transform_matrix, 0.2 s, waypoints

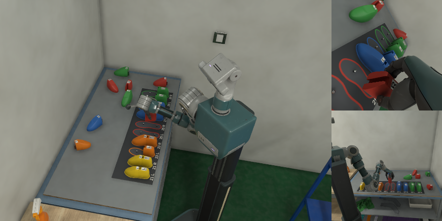R 27 -535 143, -22 15 -96, -57 -82 0, 34, tips 15 22 124, 25 71 125, 6 69 125, -10 43 56, -22 42 51. Base. Camera 861 627 1519, -46 -57 -68, -81 58 7
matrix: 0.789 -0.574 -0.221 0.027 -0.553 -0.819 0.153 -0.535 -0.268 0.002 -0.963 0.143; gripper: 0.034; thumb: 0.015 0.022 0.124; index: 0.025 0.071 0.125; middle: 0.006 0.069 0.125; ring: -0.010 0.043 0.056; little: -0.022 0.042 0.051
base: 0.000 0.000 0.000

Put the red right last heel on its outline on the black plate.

matrix: 0.698 -0.686 -0.205 -0.019 -0.661 -0.728 0.182 -0.539 -0.274 0.008 -0.962 0.094; gripper: 0.019; thumb: 0.020 0.057 0.111; index: 0.022 0.051 0.119; middle: 0.005 0.052 0.118; little: -0.021 0.041 0.051
